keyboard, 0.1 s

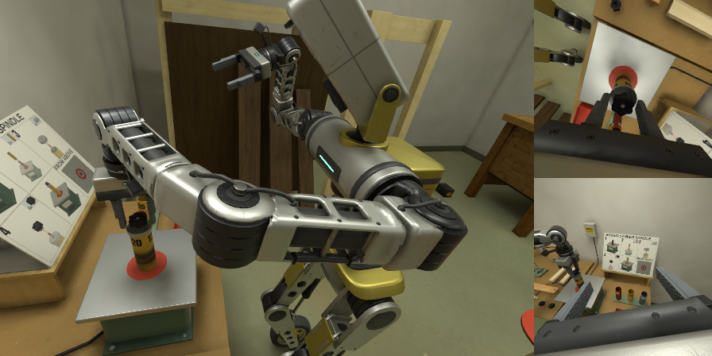R -106 151 777, -85 34 -39, -48 -23 85, 110. L -238 392 426, 0 100 0, -93 0 -37, 46. Base. Camera 695, 5 52 85, 100 -10 0

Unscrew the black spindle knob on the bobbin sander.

L> e11
